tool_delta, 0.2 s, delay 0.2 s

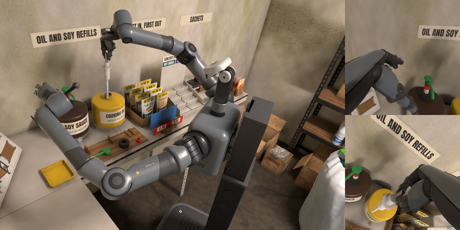R -261 490 1151, -3 100 -2, -64 -1 77, 0, tips 17 33 124, 24 54 125, 6 44 66, -13 42 59. L -434 592 927, -3 65 76, 90 35 -26, 96, tips 17 13 122, 29 -106 123, 6 -107 125, -18 -107 121. Base. Camera 957, 6 57 82, 99 -11 0

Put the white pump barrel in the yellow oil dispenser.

R459570503500500490500t502507498i500493497m500500500r500500500 L500500500 B500500500
